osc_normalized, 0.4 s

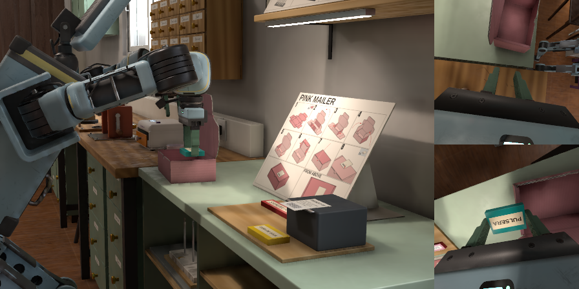R 475 -117 105, 0 -1 -100, 1 100 -1, 74. L 509 244 176, -1 -50 -87, -100 3 0, 32. Base. Camera 69 -1664 362, 30 94 -15, 95 -30 0

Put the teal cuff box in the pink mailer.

[0.058, 0.719, -0.002, 0.004, -0.004, -0.024, -0.28, 0.000, 0.000, 0.000, 0.000, 0.000, 0.000, 0.43, 0.000, 0.000, 0.000]
